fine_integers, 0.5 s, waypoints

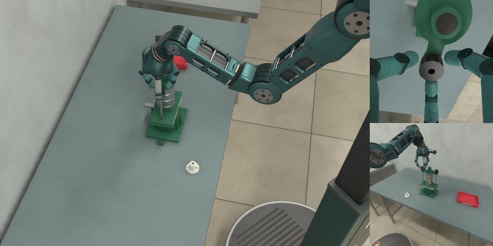R 487 265 255, 0 0 -100, -91 -40 0, 39, tips 0 -28 151, 24 14 152, -24 14 152. Base. Camera -356 781 1363, 49 -36 -79, -59 -81 0
48744,26507,25505,-26304,17145,-17,3926,0,-2770,15120,2432,1404,15162,-2426,1401,15161,0,0,0

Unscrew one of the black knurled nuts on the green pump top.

48707,26513,25470,-23008,21375,-15,4701,0,-3170,15220,2662,1591,15244,-2873,1655,15249,0,0,3
